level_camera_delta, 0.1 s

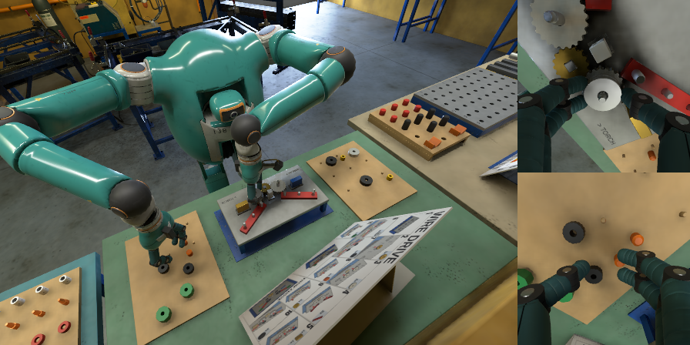R -272 585 270, 0 100 1, 33 -1 95, 29, tips 0 -24 145, 12 22 147, -12 22 147. L -54 561 429, -1 100 0, -8 0 -100, 34, tips 0 26 146, 12 -25 147, -12 -24 147. Base. Camera 650, -5 74 67, 100 7 0

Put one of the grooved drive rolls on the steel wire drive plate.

R500500500500500500501t500500500i500500500m500499500 L500493500500500500505t500502499i500497499m500497499 B500500500
